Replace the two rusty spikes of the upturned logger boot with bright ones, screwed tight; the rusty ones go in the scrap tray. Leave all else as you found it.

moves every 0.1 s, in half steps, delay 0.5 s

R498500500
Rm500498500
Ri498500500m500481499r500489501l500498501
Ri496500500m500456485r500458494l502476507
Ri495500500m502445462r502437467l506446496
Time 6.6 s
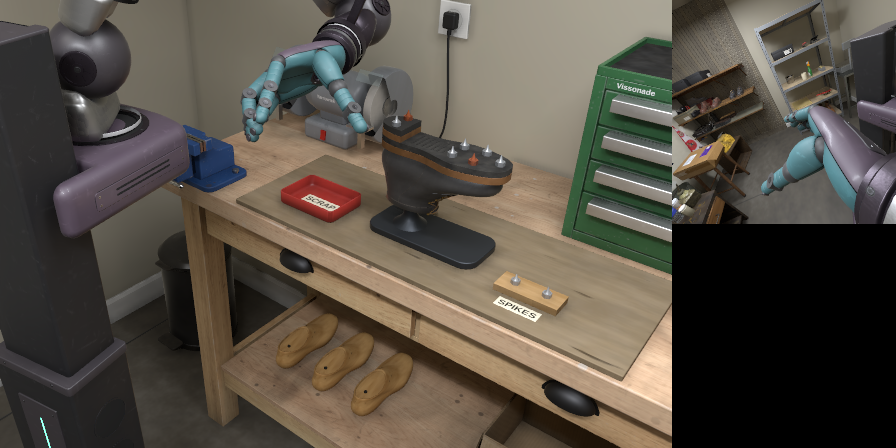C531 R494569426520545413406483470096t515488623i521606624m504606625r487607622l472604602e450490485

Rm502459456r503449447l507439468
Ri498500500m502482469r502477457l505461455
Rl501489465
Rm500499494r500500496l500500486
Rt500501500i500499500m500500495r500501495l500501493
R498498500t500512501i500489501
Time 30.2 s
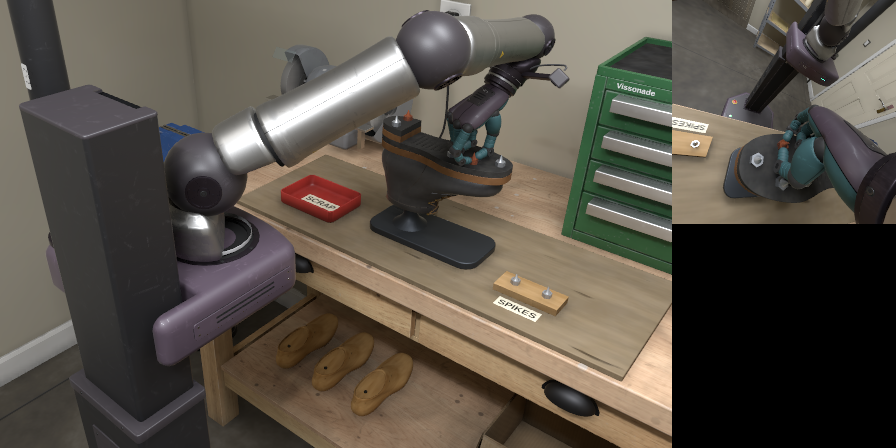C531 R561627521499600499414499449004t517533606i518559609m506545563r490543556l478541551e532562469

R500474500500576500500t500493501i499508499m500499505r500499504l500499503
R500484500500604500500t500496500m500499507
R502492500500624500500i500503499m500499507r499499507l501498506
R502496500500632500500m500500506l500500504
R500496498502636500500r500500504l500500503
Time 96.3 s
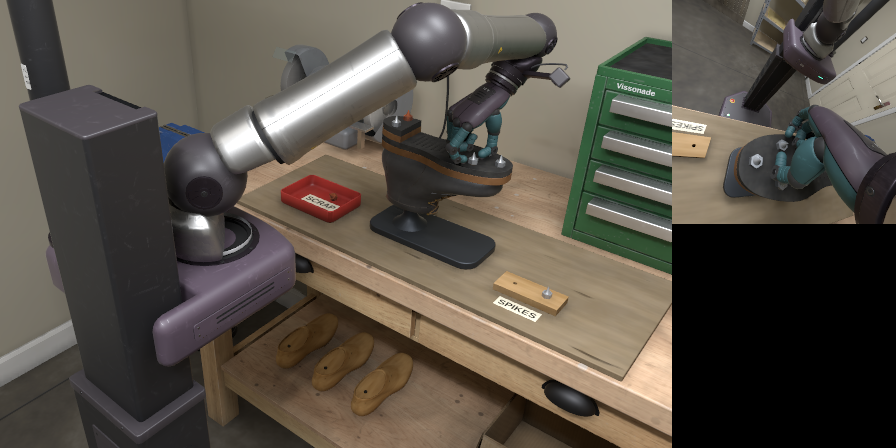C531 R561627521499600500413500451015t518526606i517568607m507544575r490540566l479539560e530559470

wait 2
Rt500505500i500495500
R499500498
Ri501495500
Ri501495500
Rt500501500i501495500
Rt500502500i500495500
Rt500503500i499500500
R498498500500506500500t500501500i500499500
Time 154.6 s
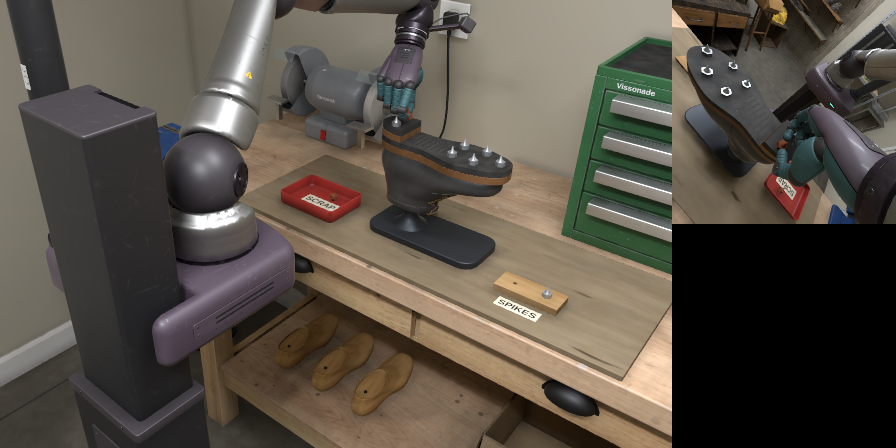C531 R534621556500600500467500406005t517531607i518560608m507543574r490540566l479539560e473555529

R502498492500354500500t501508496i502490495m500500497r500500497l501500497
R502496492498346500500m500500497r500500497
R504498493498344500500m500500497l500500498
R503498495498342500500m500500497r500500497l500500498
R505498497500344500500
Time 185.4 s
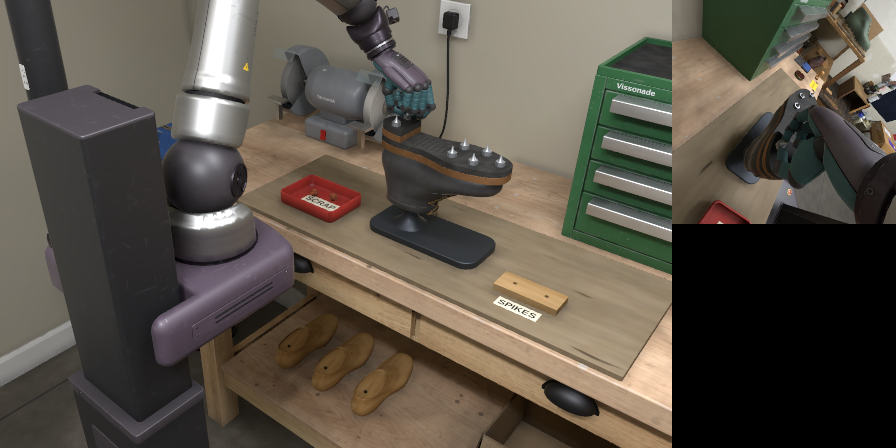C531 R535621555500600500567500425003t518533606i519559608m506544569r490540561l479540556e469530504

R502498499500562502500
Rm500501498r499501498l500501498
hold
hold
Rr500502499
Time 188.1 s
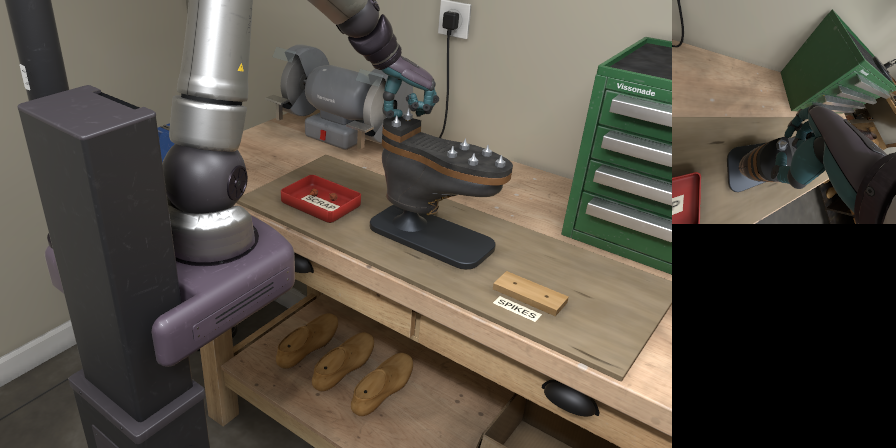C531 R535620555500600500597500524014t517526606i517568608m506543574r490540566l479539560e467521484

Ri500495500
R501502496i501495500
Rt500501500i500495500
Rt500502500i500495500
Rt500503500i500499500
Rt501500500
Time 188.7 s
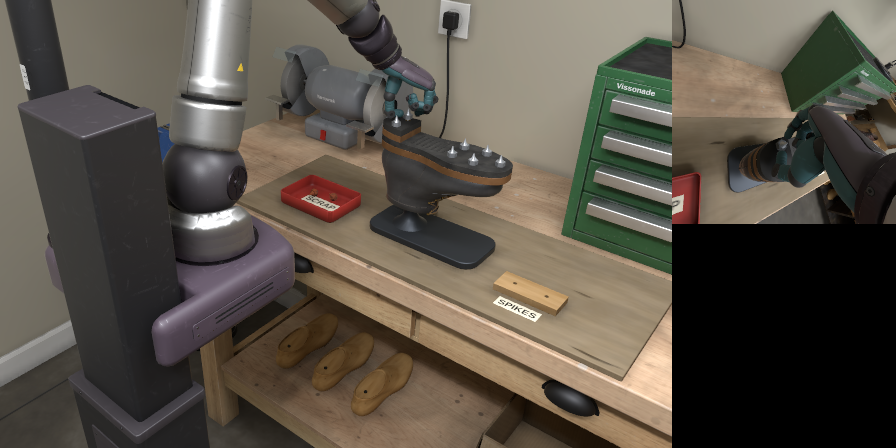C531 R536620555500600500597500524008t517531607i518563608m506543574r490540566l479539560e467521484

R499500498500506500500t501502498i501496498m500500499r500500499l500500499
R499500498500546500500t501505497i502493496m500500497r500500497l500500497
R497500497500592500500t501507496i502491495e502522562
R494498499500628500500m500500497r500500497
R494498499500646498500t500508497i501491496m500500497r500500497l501501498
R496498501499654498500m500500497l501501498
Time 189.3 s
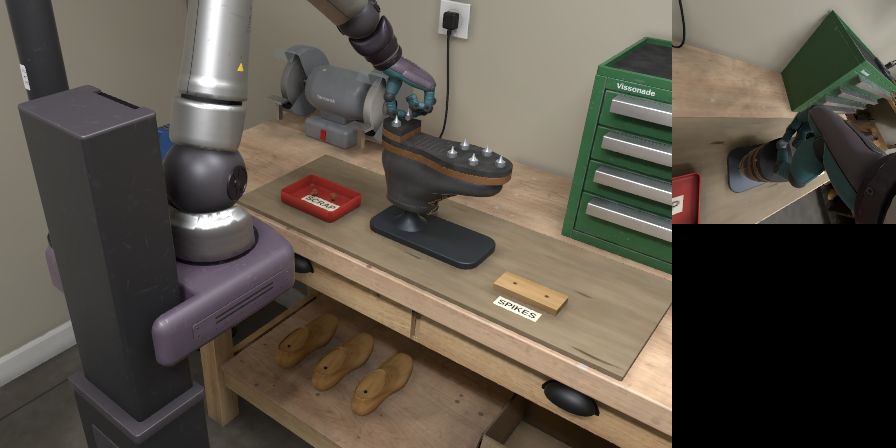C531 R536621555500600500597500524004t518532606i518560608m506543574r490540566l479539559e467521484

R496498501498656500500t500508496m500500497r500500497l501501498
R496500501498656500500m500500497r500501497l500500498
R498500501500656500500
R498500501500656500500m500500497r500501498l500500498
R500500502500648500500
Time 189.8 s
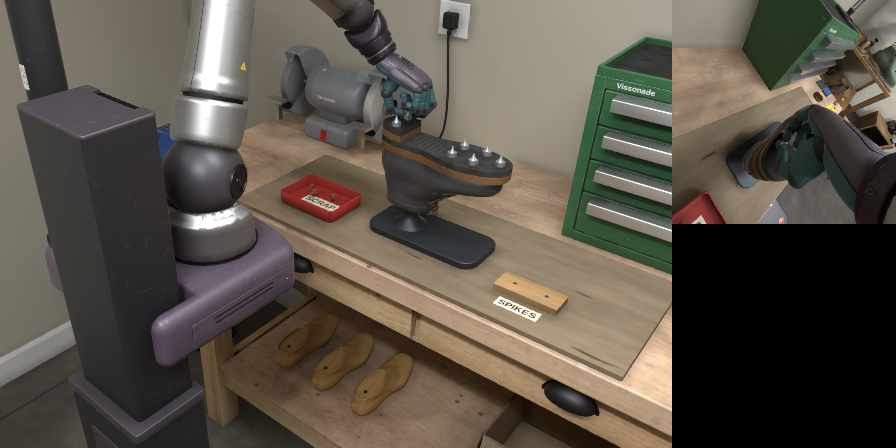C531 R535621555500600501591501460003t518533606i519559608m506544569r490540561l479540556e468527500

R500500500498608501500
R502500499500564502500m500501498r500501499l500501498
hold
hold
Rr499501499
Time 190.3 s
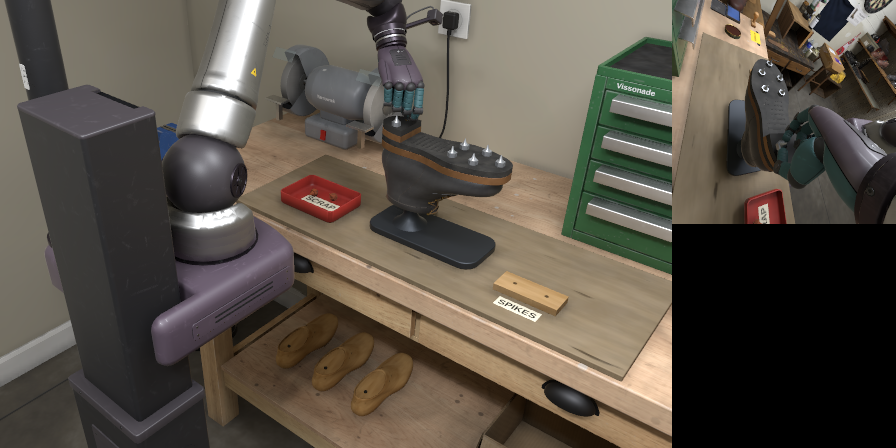C531 R534621556501600501500501400003t517533607i518559608m506544564r490541558l479541553e477543518

hold
R503500497500500500500t501506497i501493496
R503498497t500502499i500497499r501500500
R503498497500492500500t500499500i500501500
R501498494500454500500t500496500i500503500e483478486
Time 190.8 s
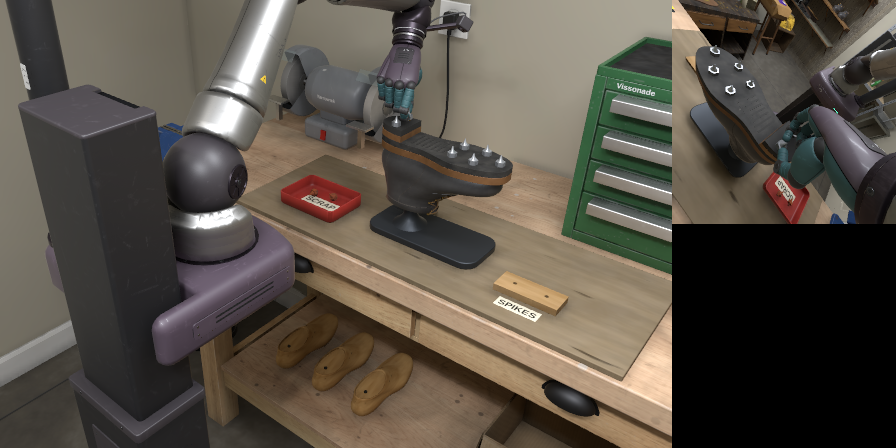C531 R534621556500600500473500404004t517533606i518559608m506545563r490542557l478541551e482547520

R502498492502408500500t500494500i500505500
R500498492502372500500t500491502i499509500m500499505r499499504l501498502
R500496492500352500500t500496500i499506499m500498507l500498505
R501496494500346500500t500499499m500499509r499499507
R503496497500344500500m500500506r500499505
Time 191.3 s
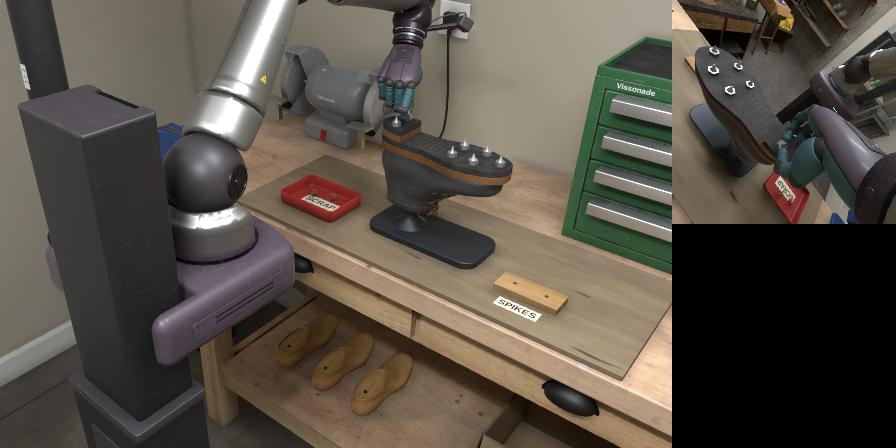C531 R534621556500600500475500403005t517532606i518560609m506545563r491542556l478542551e481547520

R503498497500344500500t500501500m500501504r500499505l500501503
R503498497500342500500r500500502
R502498499500342498500m500500502r500500502l501500502
R500498498500350498500m500500501
R500498498500390498500l500500501
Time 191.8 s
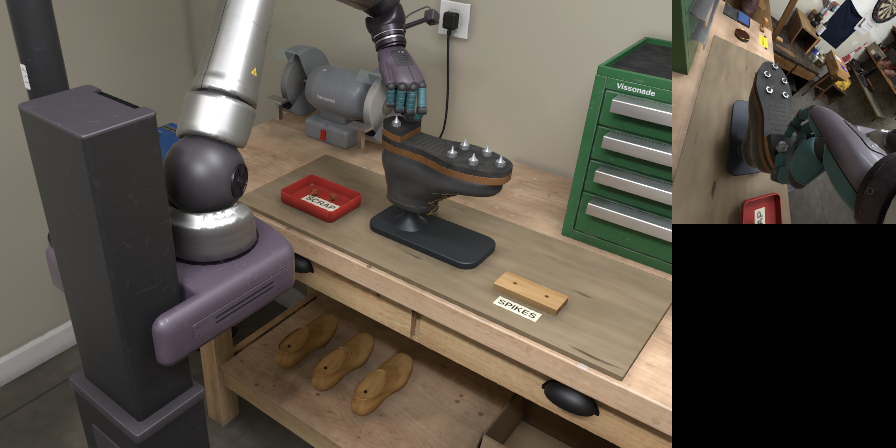C531 R535621555499600500556501417015t517525606i517568608m506543571r490541562l478540555e470532507

R499496498502436499500l500500501
hold
R500498498502492499500
Rl500499501
hold
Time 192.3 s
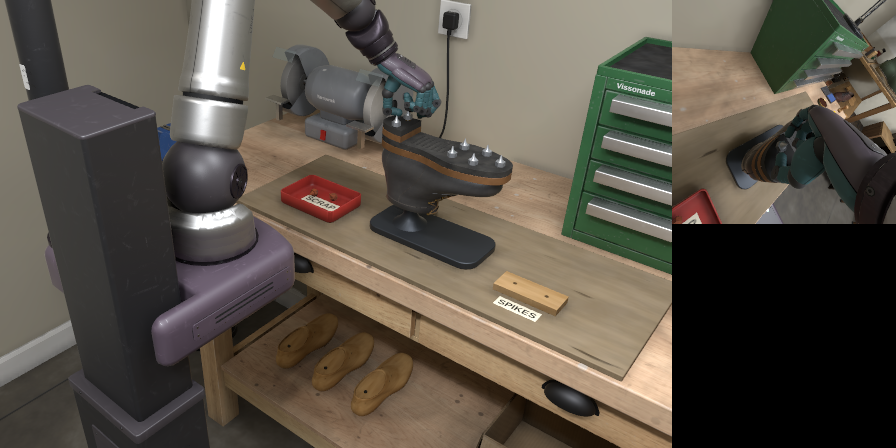C531 R536621555499600499600501506015t517526607i517568608m506543574r490540566l479540558e467521487

hold
Rt501505499i501495500l501500500
R499500496
Rt500504500i500495500
Rt500502500i500495500
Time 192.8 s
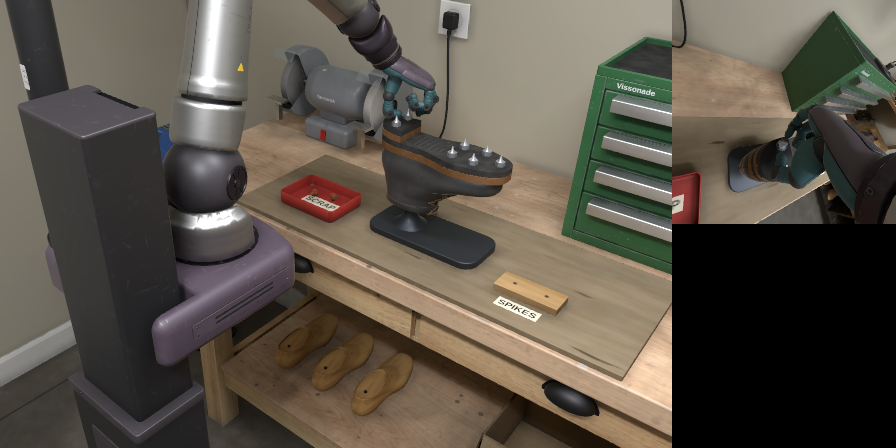C531 R536620555500600500597500525015t517526607i517568608m506543574r490540566l478539560e467520484

Ri501495500
Rt500502500i501495500
Rt500503500i500501500
R499500498500508500500t500504500
R499500498500546500500t500500499i500497499
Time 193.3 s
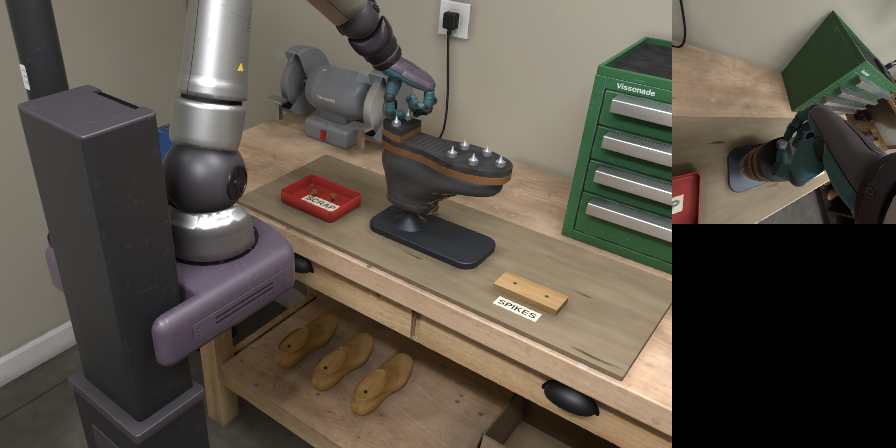C531 R536621555500600500597500525007t517531606i518562608m506543574r490540566l479539560e467520484

R499500498500592500500t500502498i501493497m500500498r500500498l500500499
R497500497500628500500t500504498i501491497m500500497r500500497l500500497e505538592
R494498499500646500500t501506497i501493497m500500497
R494498499499654498500t501507497m500500497r500500497l501500497
R494500501498656500500t502508496i502492496m500500497r500500497
R496500501498656500500t501508496m500500497l501501498
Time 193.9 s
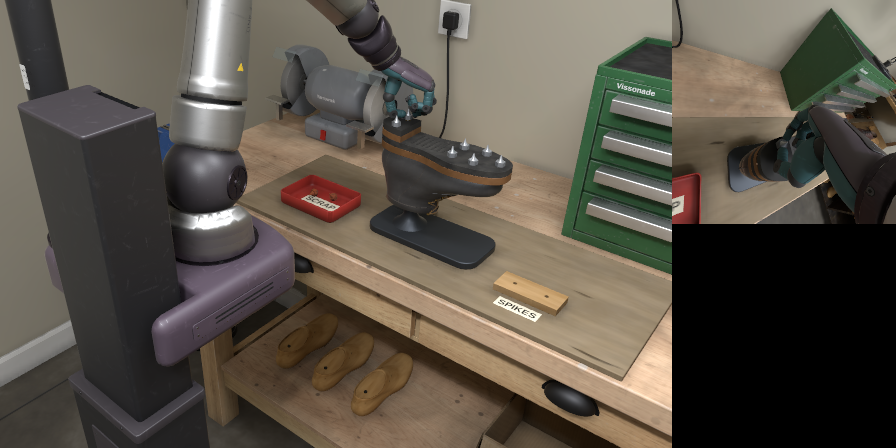C531 R536621555500600500599500514004t517533606i518560608m506544574r490540566l479539560e466522488

R498500501500654500500m500500497r500500497l500500498
R500500502500654500500i501492495m500500497l500500498
R500500502500648500500
R502500500500608502500m500500497r500501497l500501498
R502500499500564502500
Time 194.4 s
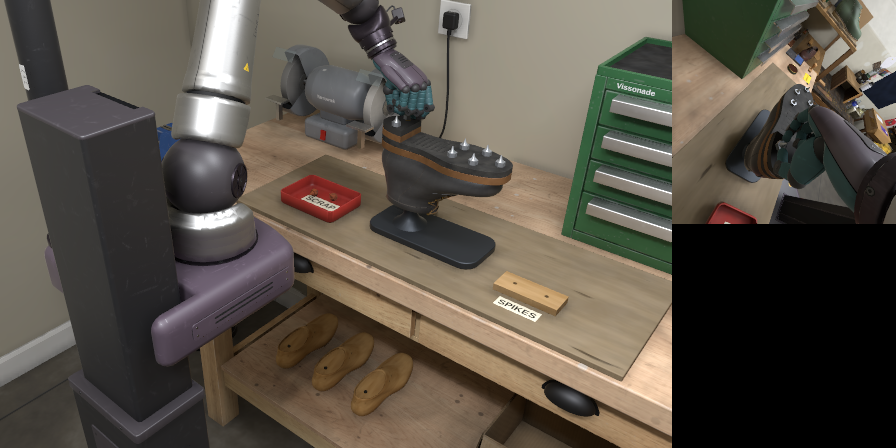C531 R535621555500600500567500425004t517533607i519559608m507544569r490540562l479539555e470533509

hold
Rm500501499r500501499l500501499
hold
hold
Rt501506497i501494497r500501499
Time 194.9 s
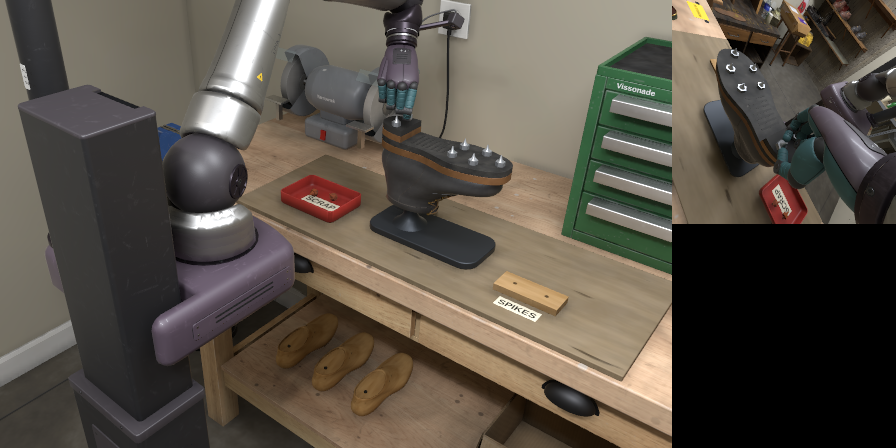C531 R534621556500600500477500403003t517533606i518559608m507544564r490541557l479540552e481547520

R503498495500492500500t500502499i500498499r499500500
R503498495500454500500t500499500i500501500r500499500e482478488
R502498492502408500500t500496500i500503500
R502498492502370500500t500494500i499505500
R500496492500352500500t500491502i499508500m500499505r500499502l500499504
R501496494500346500500t500496500m500498507r500499506l500499503
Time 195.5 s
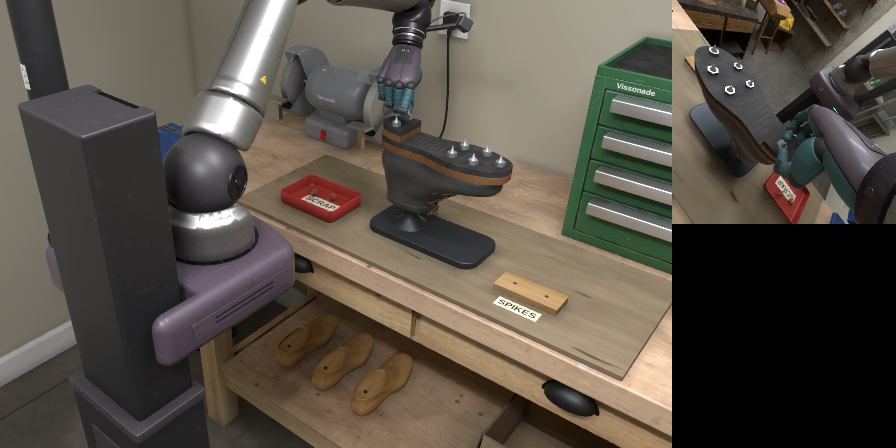C531 R534621556500600500473500404004t517533606i518559608m507545563r490542556l478541551e481547520

R503496495498344500500t500499500i500503500m500499507l500500504
R503498497500344500500t500502499m500500506l500500503
R503498497500342500500r500500502l500500503
R500500498500342500500r500500502
R500498498500350498500m500500501r500500502l500500502
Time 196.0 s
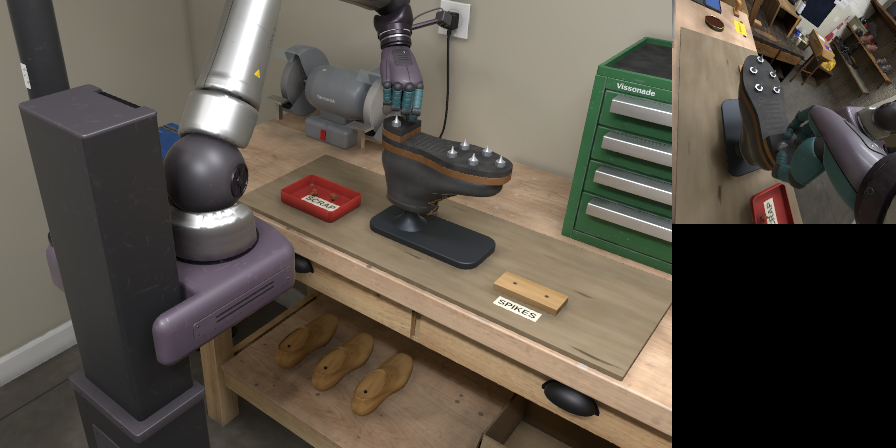C531 R535621555500600501538501407015t517525607i517566608m507544566r491540558l478541553e471535511

R500498498500390498500r500501503l501499502
R500496498502436499500
hold
hold
hold
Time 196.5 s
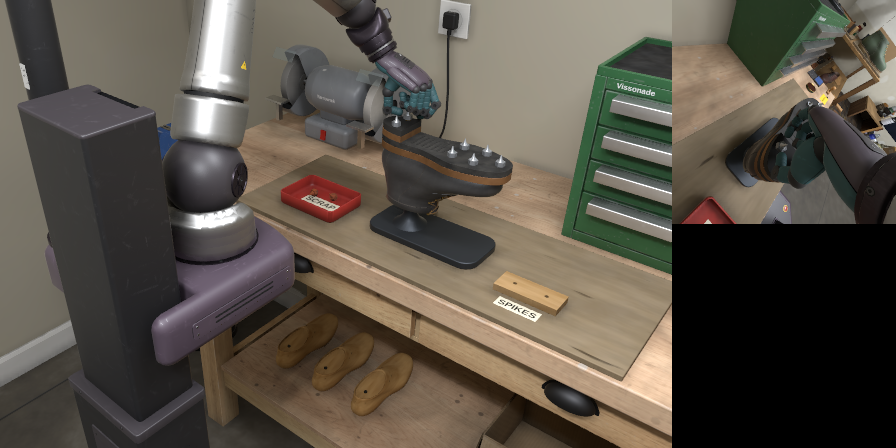C531 R536621555499600500599501487014t517526606i517567608m507543573r490540564l478540557e467522490

hold
R499500496500490500500t500505500i500495500
R499500496500478500500
R500500498500470500500t501504500i501494500
R500500498500468500500i501494500
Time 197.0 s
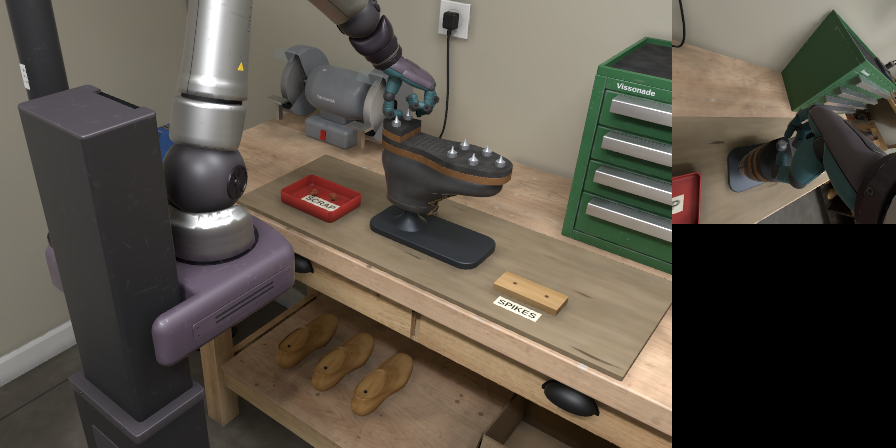C531 R536620555500600500597500525014t517527606i517567608m507543574r491540566l479539559e467520485

R500500498500476500500i501494500
Rt500502500i500497500
Rt500503500i500500499
R499500498502504500500
R497500495500540500500t500501499i501495498r500500499
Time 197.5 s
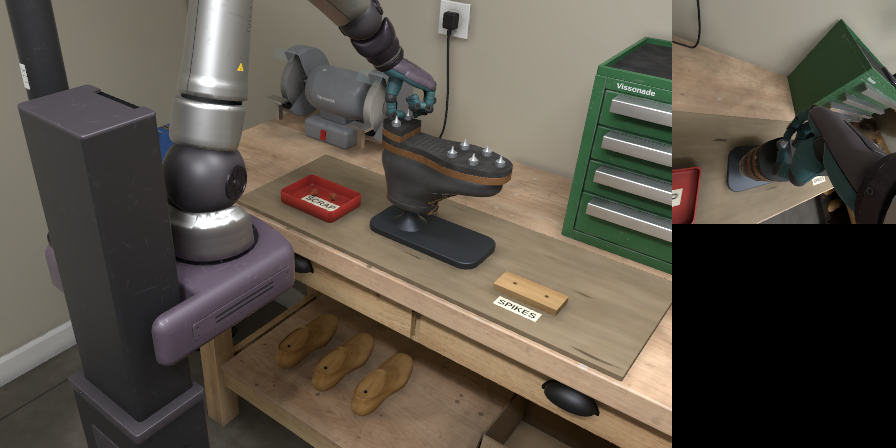C531 R536621555500600500593500537006t518531606i518561608m507543574r491540566l479539559e468520482

R497500495500582500500t500504497i501491496m500500497r500500497l500500498e488514549
R497500497500616500500t501507496i502489495
R495498497500636498500m500500497r499500497l501500497
R494498499499644496500m500500497r499500497
R494498499499646498500m500500497l501500498
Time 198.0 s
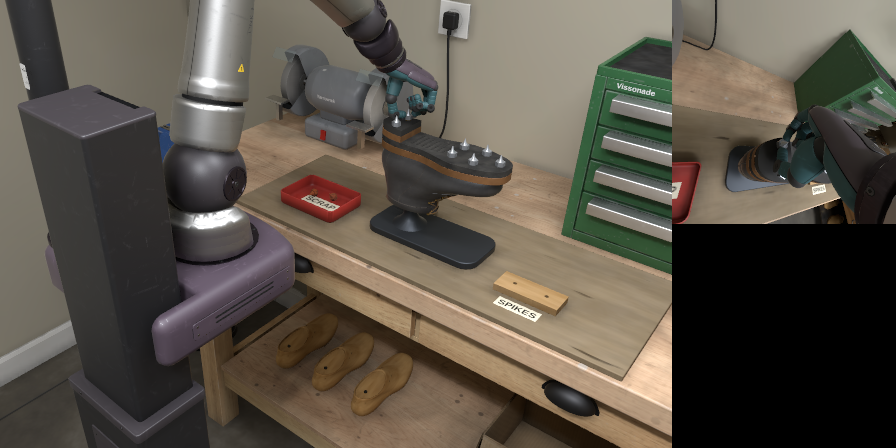C531 R536621555499600500592501538003t518533606i518560608m507543574r491540566l479539559e468520482

R496498501499646498500m500500497r500500497l500500498
R496500501498646500500m500500497l500500498
R496500501498646500500
R498500501500646500500m500500497r500501497l500501498
R500500502500646500500e572582567
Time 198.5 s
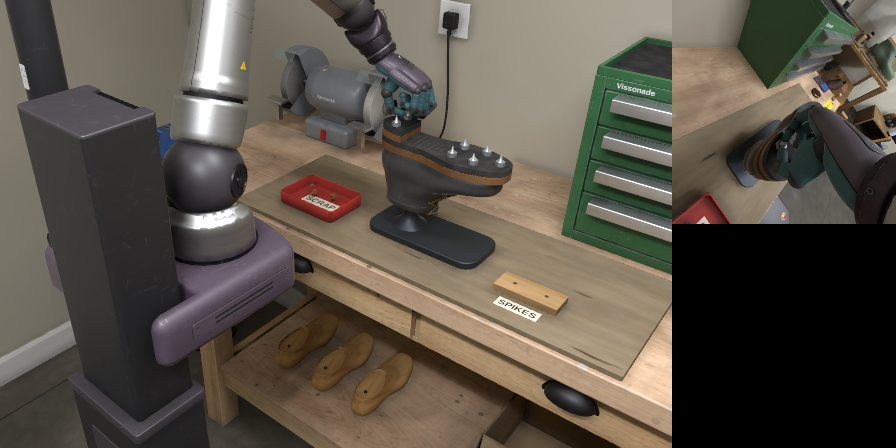C531 R535621555499600500590501456003t518533606i519559608m507543569r490540562l479540556e467526499

R500500502500642500500
R502500500498606501500m500501498r500501499l500501498
R502500499498564501500
R503500497500528502500
Rm500501500r500501499
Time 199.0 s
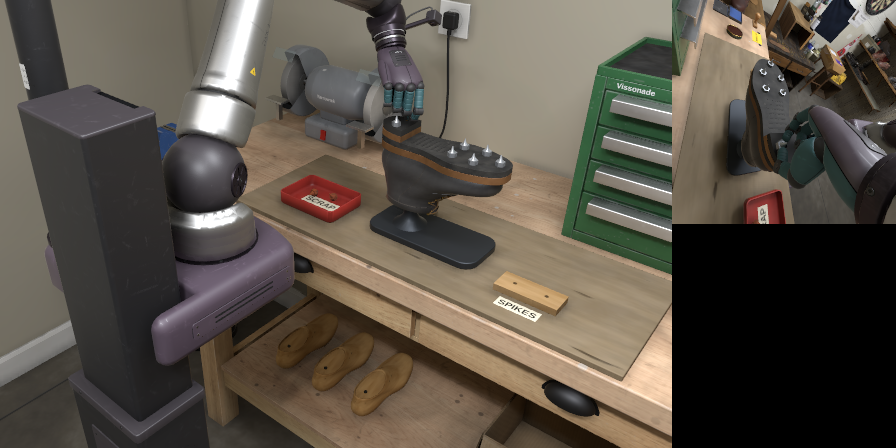C531 R534621555500600501513501401003t518533606i519559609m507543565r490541558l478541553e475541517

hold
hold
R501498496t501506497i501492496
R501498494500492500500t500502499i500497499
R501498494500454500500t500499500i500501500
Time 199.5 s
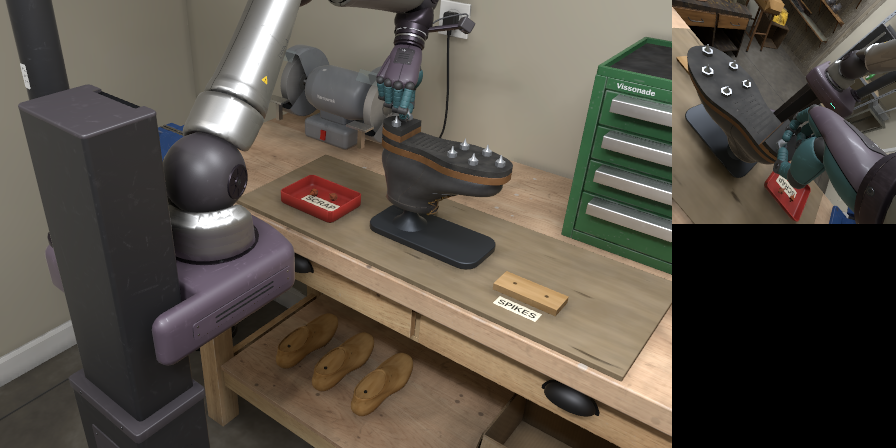C531 R534621556500600500467500406003t518533606i519559609m507544563r490542557l478541551e483548521

R502498492500408500500t500496501i500503500
R502498492502372500500t500494501i500505500
R502496492500354500500t500491501i499509499m500499504r500499502l500499501
R502496492500346500500i499507499m500498507r500498506l501498505e440416418
R503496495500344500500t500499499i499504499m500498508r500500505l500499504
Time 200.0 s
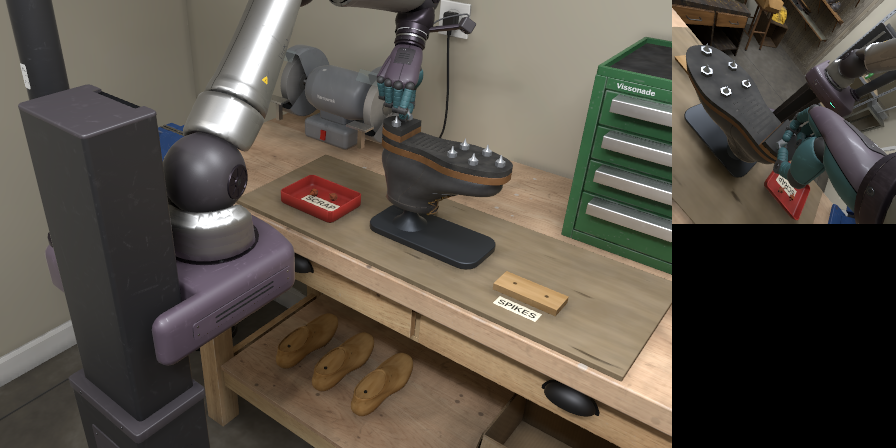C531 R534621556500600500477500403005t517532606i518559609m507545563r490542556l478541551e482547520

R503498497500342500500t500502499m500500506r500499503l500500504
R502498499500342500500i500499500m500501504r500500502l500499504
R500498498500344498500l501499504
R500498498500352498500m500500502r500500502
R499498498502390499500r500500502
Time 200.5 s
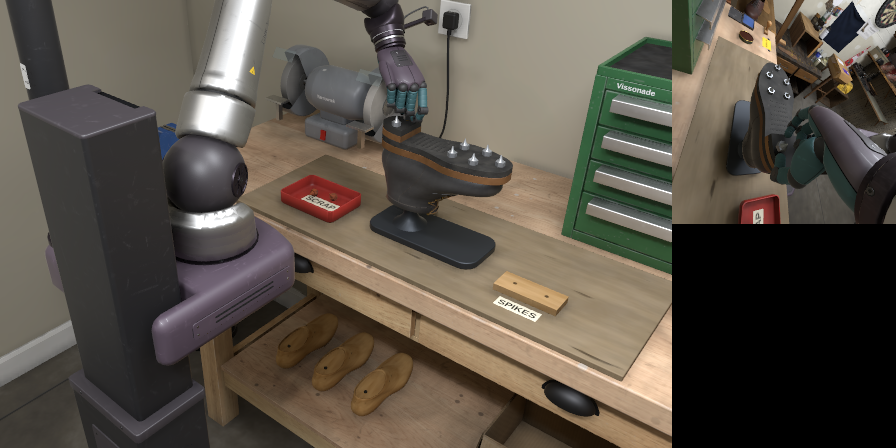C531 R535621555499600500559501419017t517524607i518568608m507543569r490541561l478540555e470533509

Rr500500502l500500501
Rr500500502
hold
hold
hold
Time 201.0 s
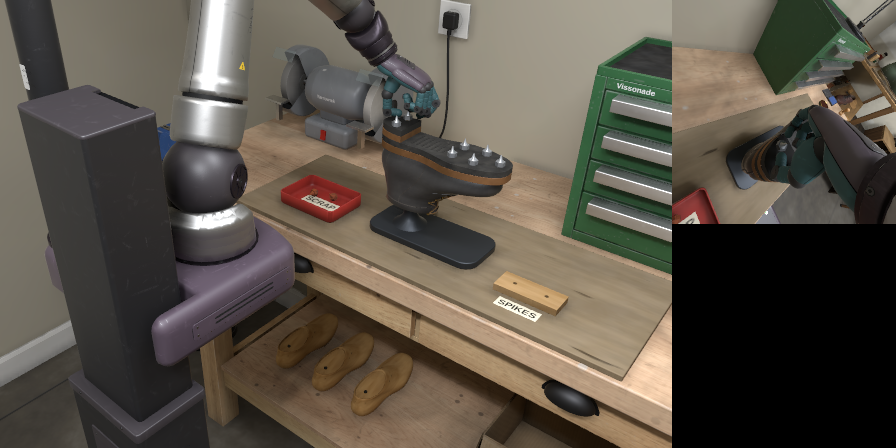C531 R535621555499600499600501506014t517526606i517567608m507544574r490541564l479539559e467522488

R501500496500500500500t500505500i500495500
hold
Ri500495500
Rt500502500i500495500
Ri500495500
Rt500502500i500495500
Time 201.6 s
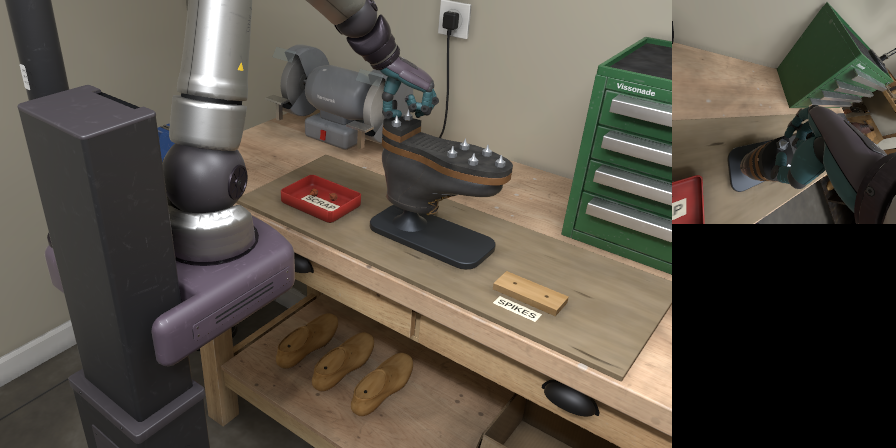C531 R535621555500600500598500518011t517528606i517565608m507543574r490541566l479539560e467521486

Rt500503500i500500499
R499500498500508500500t500504500i500501499
R499500498500546500500t501501499i501496498
R499500498500592500500t501503497i502492497m500500497r500500498l500500498
R496500499500628500500t501506496i502489495r500500497l501500497
R494498499500646498500t501508496i501491496m500500497
R494498501499652498500m500500497r500500497l501501497e524568615
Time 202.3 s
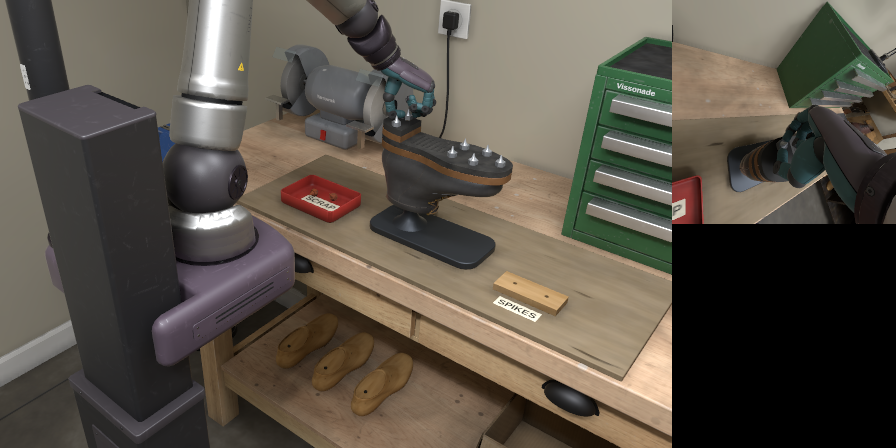C531 R536621555500600500598500518004t517533607i518560608m507543574r490541566l479539560e467521486

R496498501499656498500m500500497r499500497
R496500501498656500500m500500497l500500498
R497500503500656500500m500500497r500500497l500500498
R499500504500656500500
R500500502500648502500m500500497r500501497l500501498
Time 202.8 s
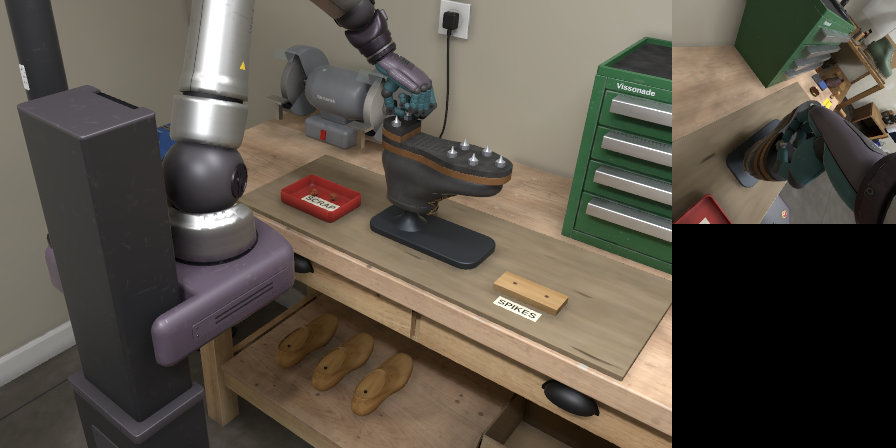C531 R535621555499600501588501453003t518533606i518558608m507544571r491541563l479539557e467528502

R502500500500608502500
R502500499500562502500m500500497l500501498
hold
Rm500501498r500501499l500501499
hold
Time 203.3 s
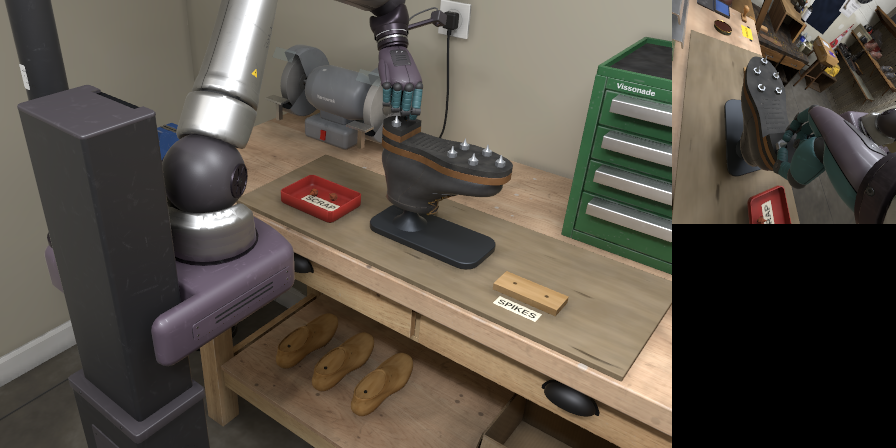C531 R534621556501600500493500400003t517533606i518559608m507544566r490541558l479540553e478544519

hold
R501498496t500505497i501493496r500501499
R501498496500494500500t500502499i500498499r499500500
R501498494502454500500t500499500i500501500r500499500
R501498494502408500500t500496500i500503500
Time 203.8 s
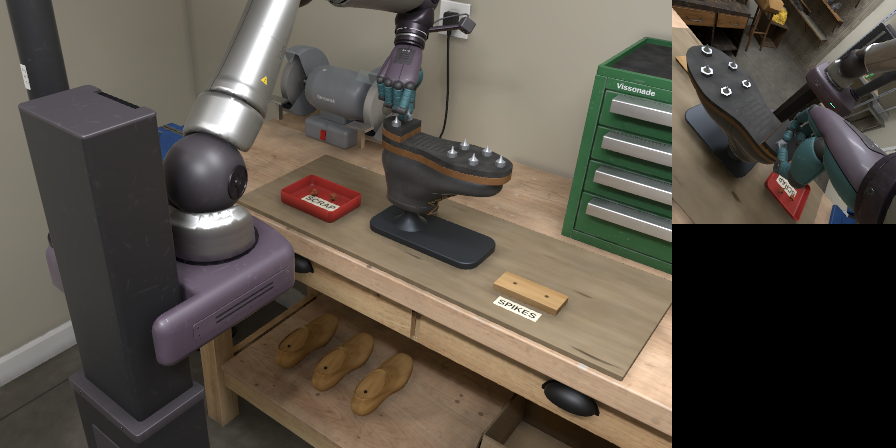C531 R534621556500600500467500406004t518533606i518559608m507545562r490542556l478542551e482548521

R502498492502372500500t500494500i499505499e438434456
R502496492500354500500t500491500i499509499m500499505r500499502l501498503e435422437
R502496492500346500500t500496500i499506499m500499506r500499506l500499503e441416420
R503496495498344500500t500499500m499501507r500499505l501498506e449416405
R503498497500342500500m499500506
R502498499500342500500t500501500m500500505r500500502l500500503
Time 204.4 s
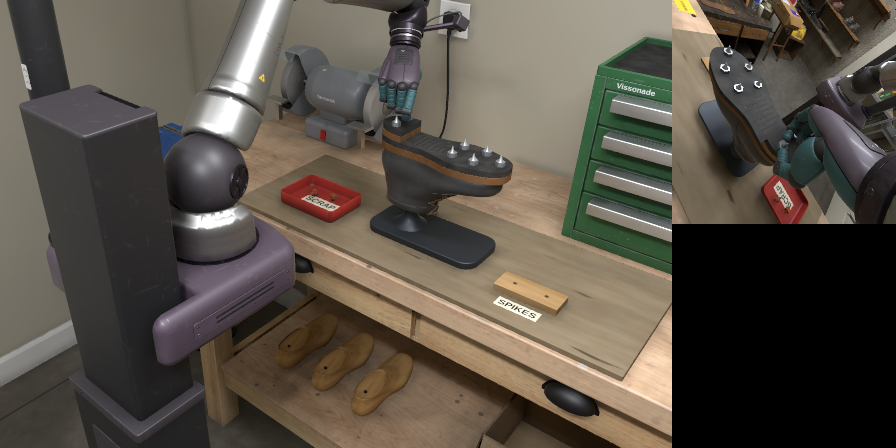C531 R534621556500600501502501400009t517530606i518562608m507545562r490541556l478542551e477543518

R502500499500342500500m500499504r500500502l500500502
R500498498500352498500r500500502l500500502
R499498498502390499500r500500502
R499498498502436499500r500500502
R499498498r500500502
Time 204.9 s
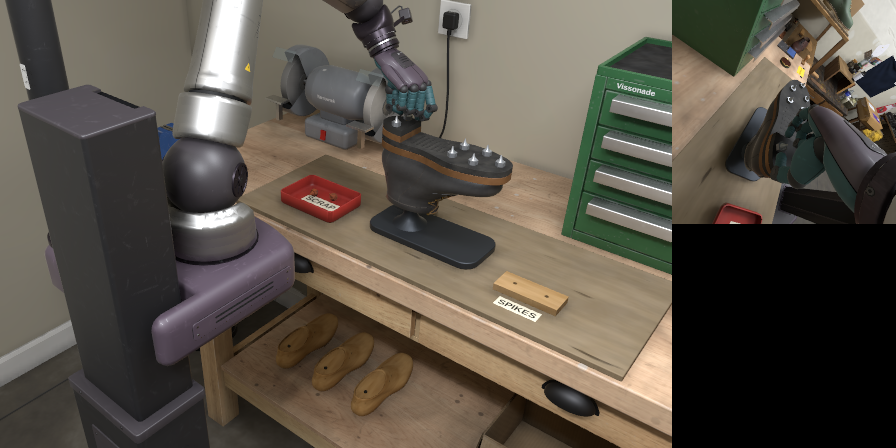C531 R535621555499600500587501451015t517526606i517568607m506544572r490540562l479539557e468527500

hold
hold
hold
Rt500505500i500495500
R501500496
